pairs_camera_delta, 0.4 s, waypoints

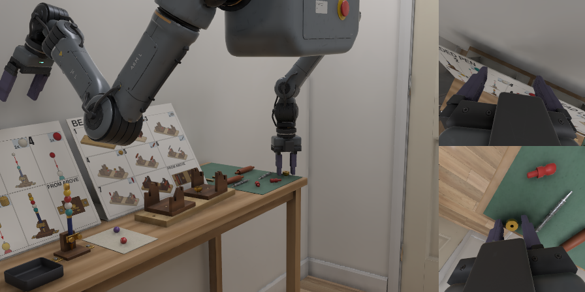R 230 87 1799, 2 98 20, -99 4 -13, 38. L -503 -129 1301, -49 82 30, 38 -11 92, 94. Base. Camera 464, -2 -98 -20

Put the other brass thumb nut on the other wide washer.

R: position x=+0 y=+0 z=+0 rotation rx=+0.0 ry=+0.0 rz=+0.0 grip=-38 | L: position x=+0 y=+0 z=+0 | base forward=+0 left=+0 turn_left=+0.0
